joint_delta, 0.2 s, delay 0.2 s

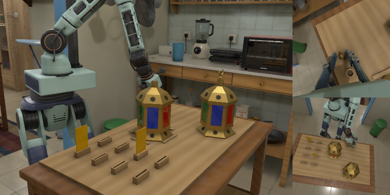R joints -61 41 -23 124 95 35 -137, 316 390 57, -3 47 -88, 100 6 0, 40. Torso joints 387. Camera 1311 -483 480, -75 60 -28, 62 79 2

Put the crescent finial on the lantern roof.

R500503501500507500494460
